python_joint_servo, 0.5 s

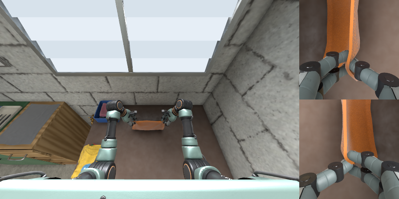R joints 11 -7 94 17 -102 5, 482 -105 179, 3 40 -92, 100 0 3, 0, tips 0 -3 141, 12 5 144, -12 5 144. L joints 9 -7 96 15 -100 4, 481 115 175, 6 -37 -93, -100 -2 -6, 0, tips 0 5 146, 12 -5 147, -12 -4 147. Torso joints 941. Base. Head 0 50. Camera 131 0 858, 64 0 -77, 0 -100 0
right.servo_j([0.189, -0.121, 1.641, 0.295, -1.779, 0.085])
right.gripper.move(0.000)
right.move_thumb(0.000, -0.003, 0.141)
right.move_index(0.012, 0.005, 0.144)
right.move_middle(-0.012, 0.005, 0.144)
left.servo_j([0.163, -0.117, 1.671, 0.263, -1.752, 0.077])
left.gripper.move(0.000)
left.move_thumb(0.000, 0.005, 0.146)
left.move_index(0.012, -0.005, 0.147)
left.move_middle(-0.012, -0.004, 0.147)
torso.move(0.941)
base.move(0.000, 0.000, 0.000)
head.move(0.001, 0.874)

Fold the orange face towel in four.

right.servo_j([0.054, -0.119, 1.665, 0.296, -1.690, 0.044])
right.move_thumb(0.000, 0.017, 0.128)
right.move_index(0.012, -0.013, 0.134)
right.move_middle(-0.012, -0.013, 0.134)
left.servo_j([0.014, -0.115, 1.704, 0.268, -1.640, 0.029])
left.move_thumb(0.000, -0.027, 0.124)
left.move_index(0.012, 0.020, 0.132)
left.move_middle(-0.012, 0.023, 0.132)
head.move(0.001, 0.872)
